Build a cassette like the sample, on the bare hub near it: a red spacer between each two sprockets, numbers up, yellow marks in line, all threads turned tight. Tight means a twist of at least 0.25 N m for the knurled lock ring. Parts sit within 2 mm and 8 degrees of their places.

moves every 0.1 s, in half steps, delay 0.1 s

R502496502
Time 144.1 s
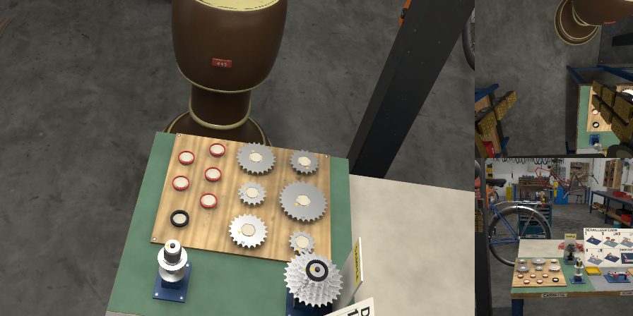C550 R437663519500600501600500492132e506563591

B503500500
B509500500
B518500500
R502500498 B527500500
B534500500
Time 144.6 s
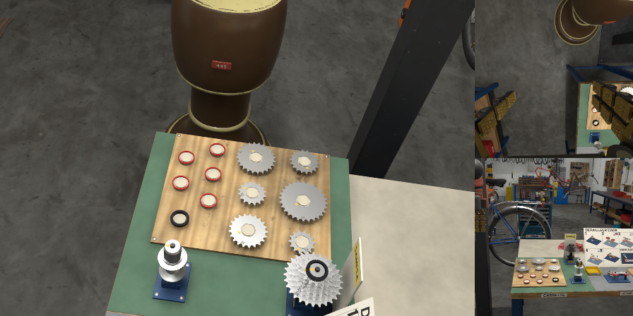C550 R436663514500600500600500492132e505563587

B539500500
B540500500
B539500501
B536500501
B531500500
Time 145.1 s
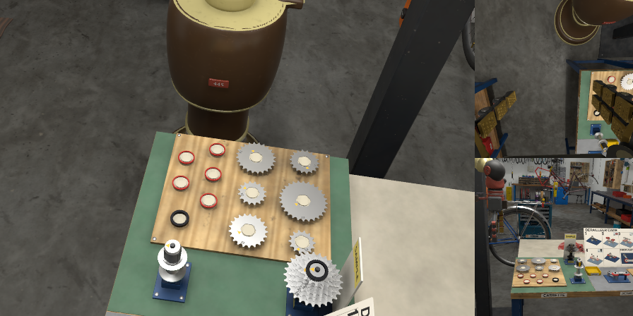C550 R434663493500600501600500492132e504563568

B523500500
B513500500
hold
hold
hold
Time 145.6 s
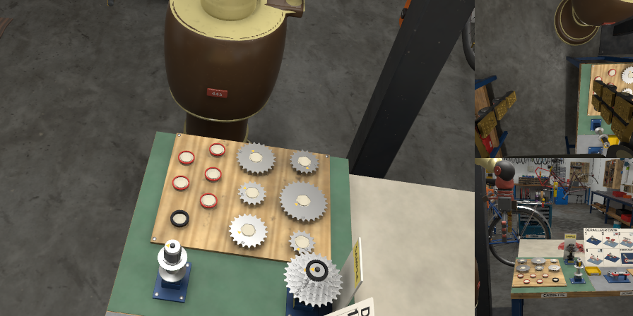C550 R434663486500600501600500492132e504563559

hold
hold
R517500492500496500500
R538500487500490500500
R572502474500482500500
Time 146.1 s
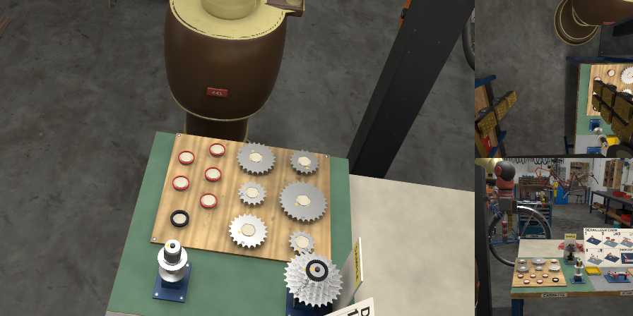C550 R436664485500600501600500494132e503563558

R598506460498478500500
R614510450498476500500
R619514447500476498500
R621518446500474498500
R621518446498476498500
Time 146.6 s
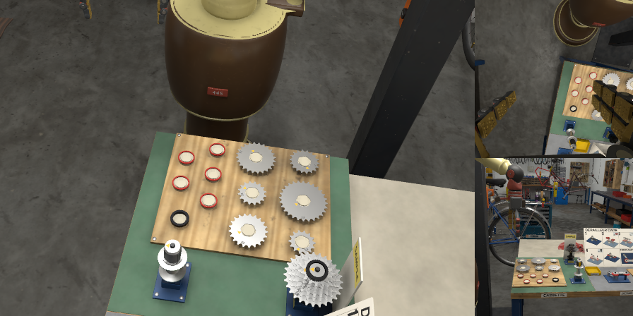C550 R462667473499600501599500514132e509563560

R619520447498476498500
R620522449499476496500
R619524447499474496500
R617526445497474497500
R617528447497476497500
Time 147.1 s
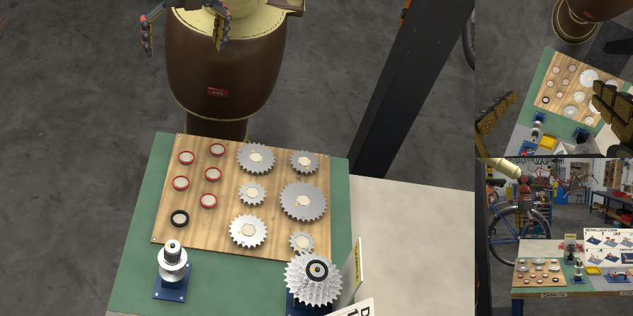C550 R493673459498600501593501536132e512564554

R617530447499476496500
R617532447499476496500
R615532448497476497500
R610532449497476497500
R603532455499474496500
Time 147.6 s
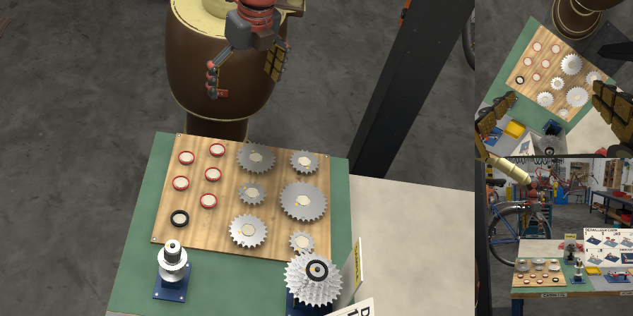C550 R524682444499600501583501555132e517567540

R585528461499478496500
R567522469497482497500
R545514480498486498500
R526508490498490498500
hold
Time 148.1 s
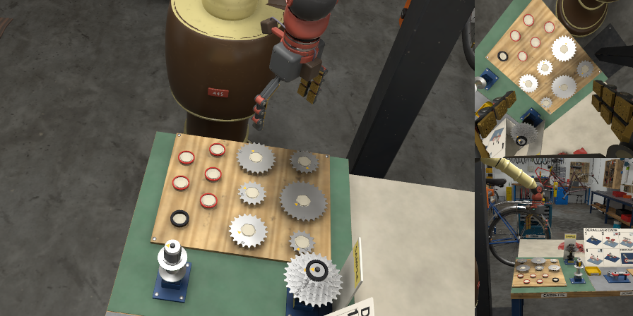C550 R543689436499600501573500569132e524572528

R500498500
hold
hold
hold
R498496502
R497494503
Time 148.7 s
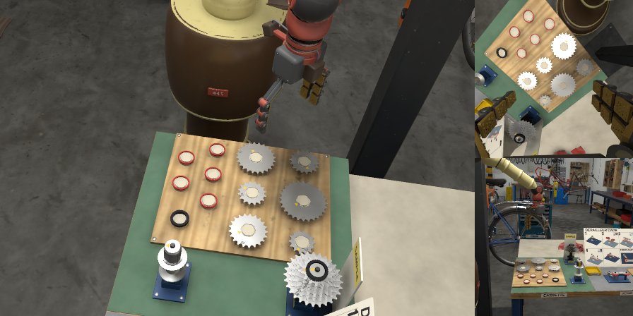C550 R544689435500600500572500569132e525572528

R497492505
hold
hold
hold
R508508498500502500500
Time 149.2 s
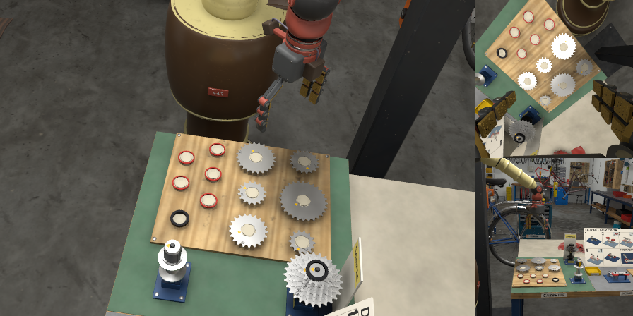C550 R544689435500600500572500569132e525572528

R521522493500504500500
R538552487500508500500
R549578481500510500500
R551600482500510498500
R549608481500510498500
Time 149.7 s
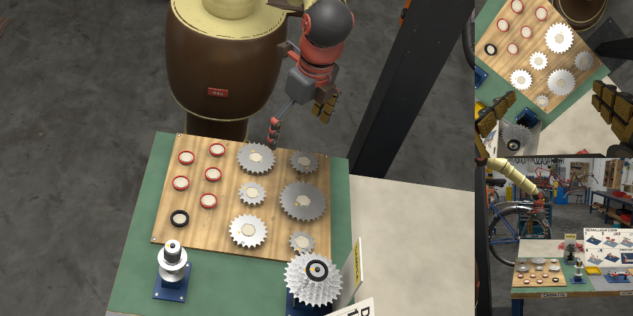C550 R552702432499600501576500565132e529577520

R542614487500510498500
R536616488498510498500
R529614493498510498500
R521606495498508498500
R514590497498508498500
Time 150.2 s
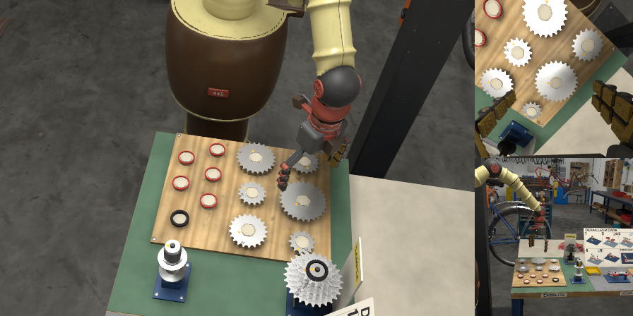C550 R563732428499600502582500558132e538591504

R508570498498508498500
R502546500
R498528502498502498500
R498510502498502498500
hold
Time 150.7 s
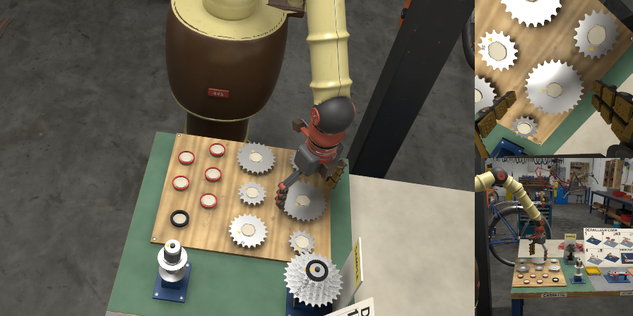C550 R564747427500600501584500554132e541601496

R498496502
hold
hold
R500504500
R502512498
R500518498
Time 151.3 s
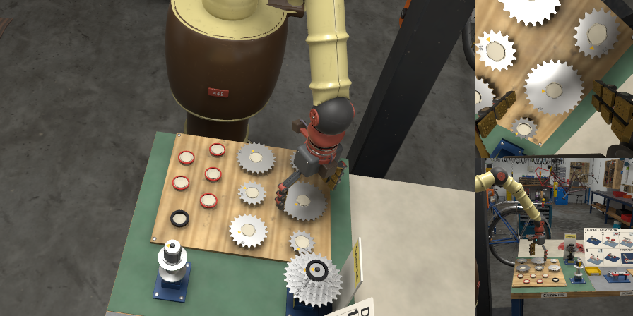C550 R564748427500600501585500553132e541601496

R500518500498500500475
R498512502
R498506502
R497502503
hold
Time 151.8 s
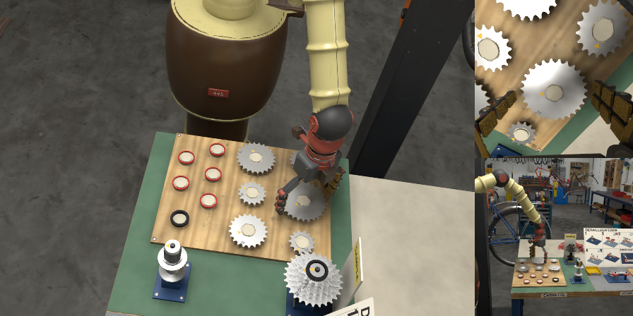C550 R565752427500600500585500553129e542604494

hold
hold
hold
R496480501
R491460496
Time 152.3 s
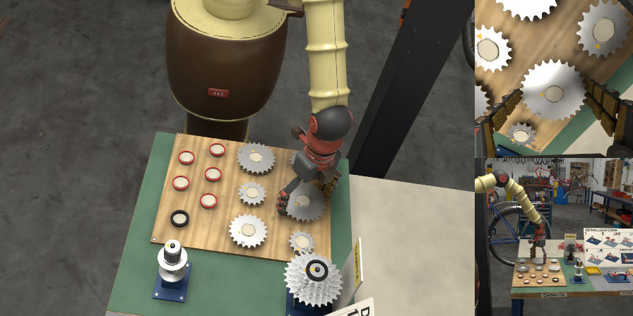C550 R565753427500600500585500553115e542604494

R469434480500506500500
R445418465500512500500
R425416449500518498500
R413422439500522500500
R406430437502524502500
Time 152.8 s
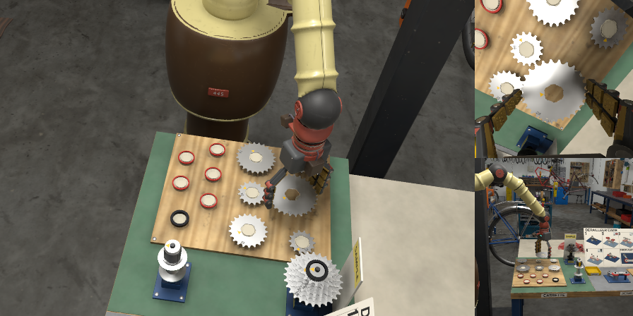C550 R553736418501600500589500545115e535597497

R405436433500524502500
R403442433498526500500
R399446434498526500500
R397448433500526502500
R397454431500524502500
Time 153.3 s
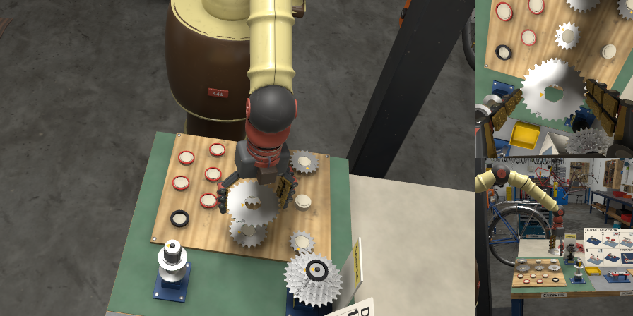C550 R527721400501600500597499523115e522597492

R396462429498524502500
R396468429498524500500
R399480432498526500500
R406494437498526500500
R424514451498522502500
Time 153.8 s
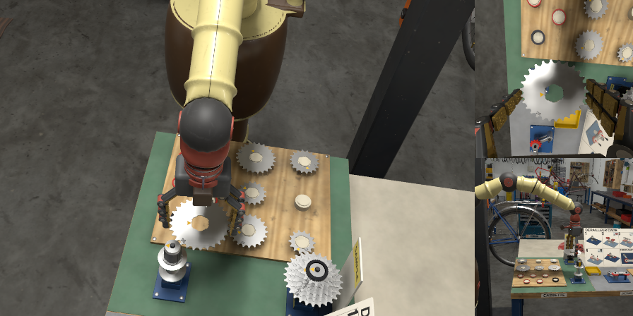C550 R501714381501600501600499500115e510607482

R446526467498518502500
R472530484498512502500
R491522496498508500500
R500508502
R501500504498502500500
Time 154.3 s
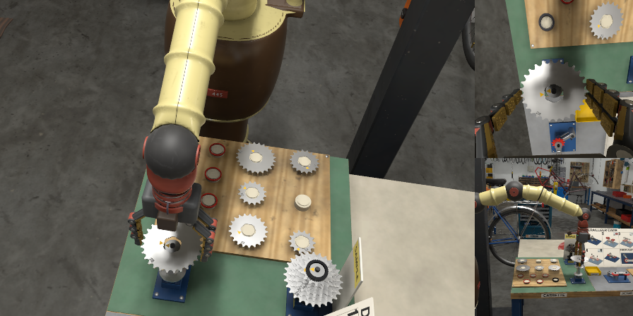C550 R491720374500600501599500487115e504619475

hold
hold
hold
hold
hold
R501496504
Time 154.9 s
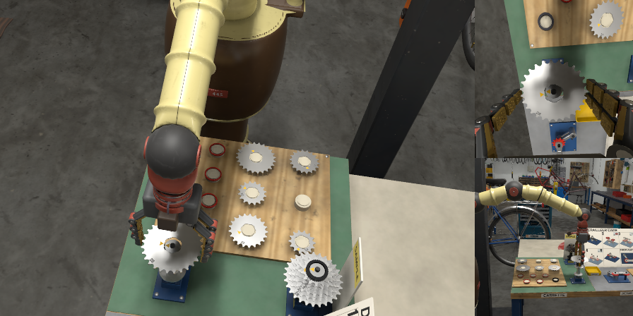C550 R491720374500600500599500487115e504619475

hold
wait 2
R499496504
R499498506
R497500507
R499504504
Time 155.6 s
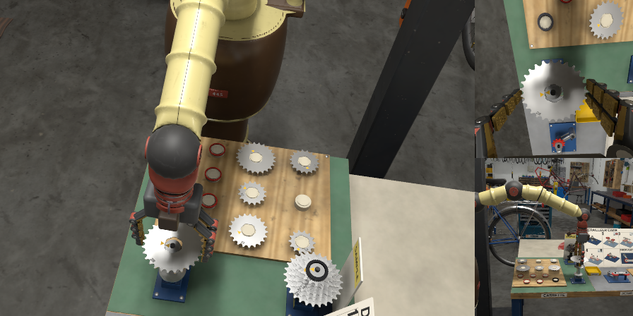C550 R491721375500600500599500487115e504618475

R498506502
R498508502
R498506502
R499506504
R499506504
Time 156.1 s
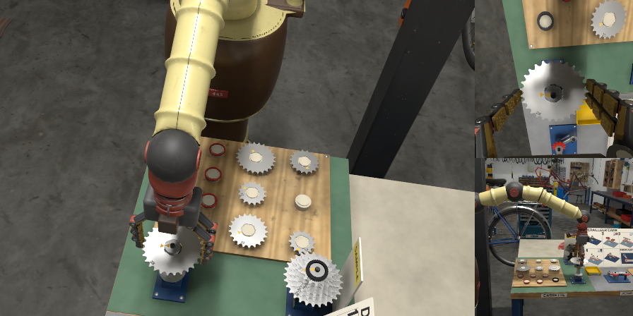C550 R491724375500600500599500487115e504619475

R501508504
R500508502
R501506504
R501506504
R501506504
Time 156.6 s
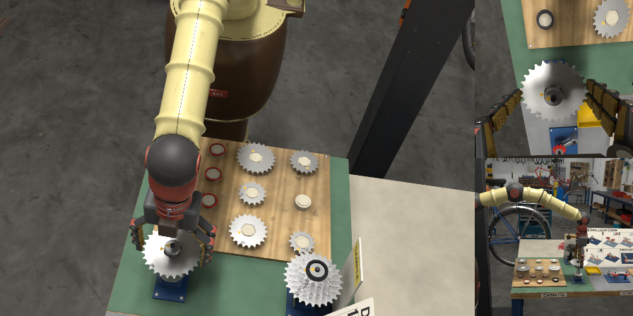C550 R491726375500600500599500487115e504621474

R501506504
R501506504
R501506504
R501508504
R501508504
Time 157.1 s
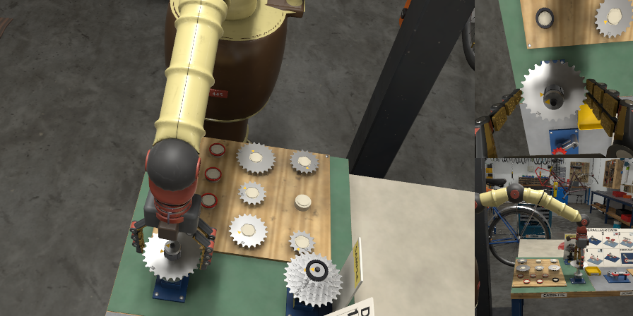C550 R491729375500600500599500487115e504622474

R501506504
R501504504
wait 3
R501498504
hold
R501500504
hold
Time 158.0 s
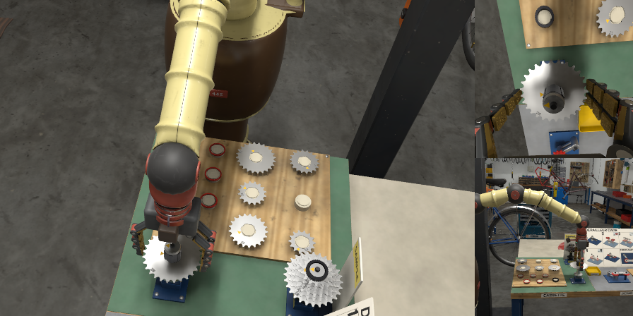C550 R491731375500600500599500487115e504623473

hold
R501500504500500500510
R501498504
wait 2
R498496502
hold
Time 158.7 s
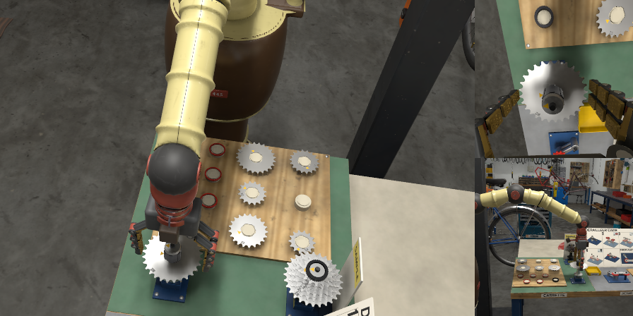C550 R491731375500600500599500487125e504623473

hold
hold
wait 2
R499480504
R499462504
R498436502
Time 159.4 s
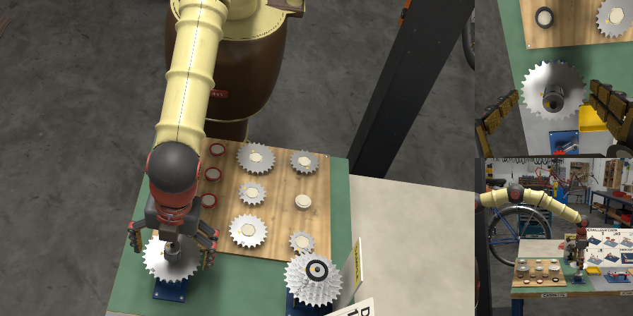C550 R491729375500600500599500487125e504622473

R501420504500500498460
R503420512500500498460
R506432525500500500460
R516454556
R529470586
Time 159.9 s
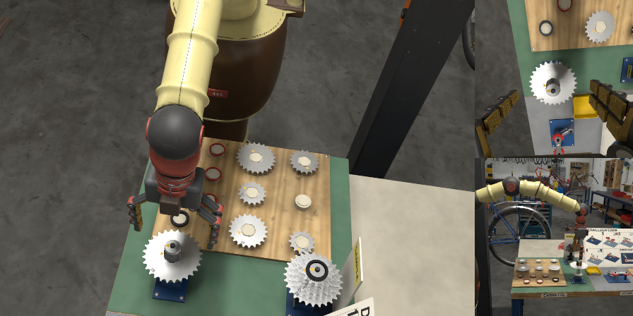C550 R492712378500600499599500487125e504613478

R536492609
R538508615502500500460
R535528613504500499460
R534544605502500500460
R532562597502500500463
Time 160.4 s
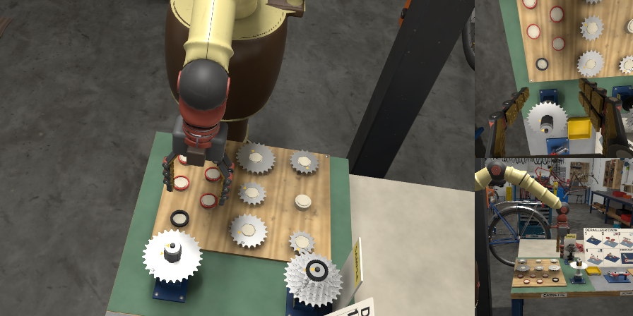C550 R502714406500600499599500487089e509593496

R528574588
R520584569
R513586550
R508576529
R503562516
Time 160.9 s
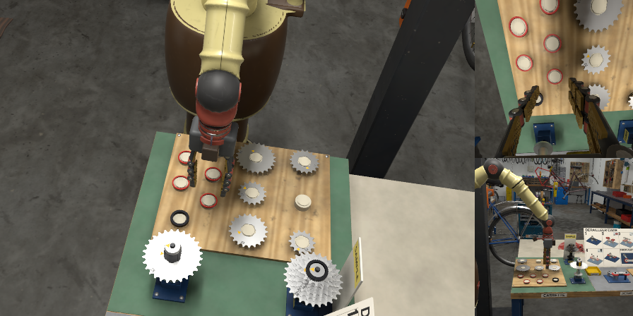C550 R508735424499600500599501487056e512592500

R500540508
R499524506
R499508504
hold
hold
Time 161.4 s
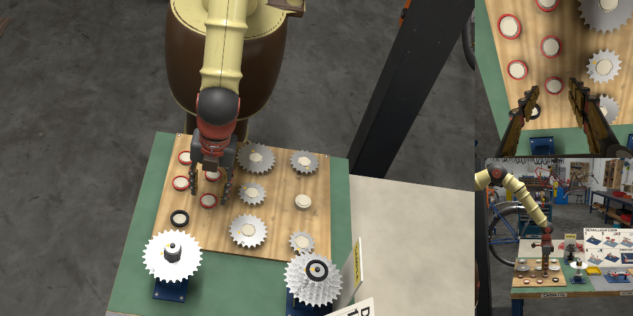C550 R508744425500600500599500487056e512597496

hold
hold
hold
R496496501
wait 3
R500506502
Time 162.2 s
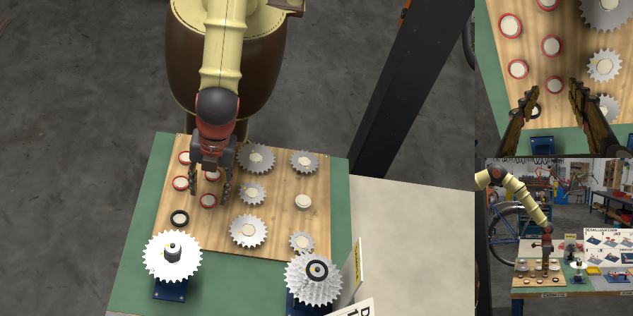C550 R508744425500600500599500487056e512597496

R502516502
R500524502
R500524502500500500478
R498518502
R498508502
